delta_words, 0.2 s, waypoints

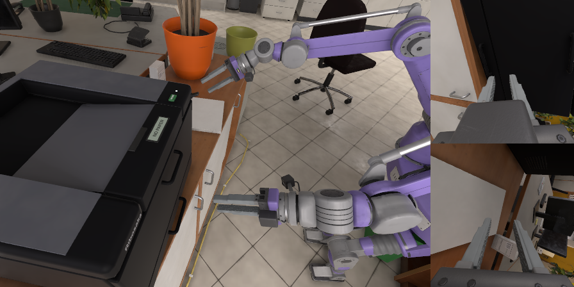R 10 462 735, -81 57 -13, -56 -82 -8, 40. L 54 479 251, -89 40 22, -36 -92 18, 26. Camera 620, 6 73 68, 100 -8 0

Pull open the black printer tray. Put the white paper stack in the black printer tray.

R left 14 down 7 away 13 tipnear 3 cw 6 tipleft 4 L left 22 down 14 away 3 tipaway 4 ccw 5 tipleft 4
